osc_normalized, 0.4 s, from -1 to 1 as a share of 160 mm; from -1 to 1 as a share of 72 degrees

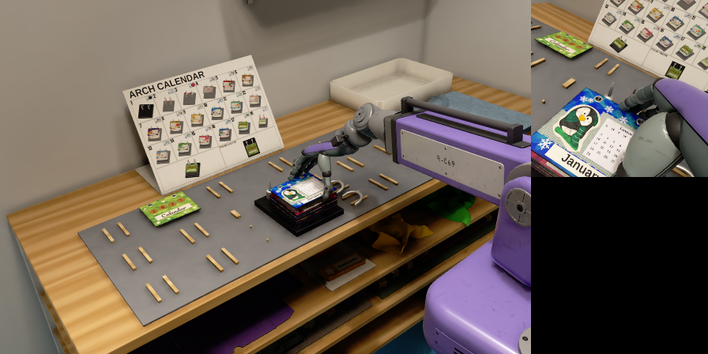R 639 -23 85, 1 37 -93, 100 7 4, 93, tips 15 -12 121, 21 100 120, 4 108 122, -12 106 118, -28 98 100. Base. Camera -208 730 785, 69 -51 -51, -62 -78 -6

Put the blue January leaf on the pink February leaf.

[-0.004, 0.004, -0.068, 0.000, 0.000, 0.000, -0.84, 0.000, 0.000, 0.000, 0.000, 0.000, 0.000, 0.000, 0.000, 0.000, 0.000, 0.000, 0.000, 0.000, 0.000, 0.000, 0.000, 0.000, 0.000]
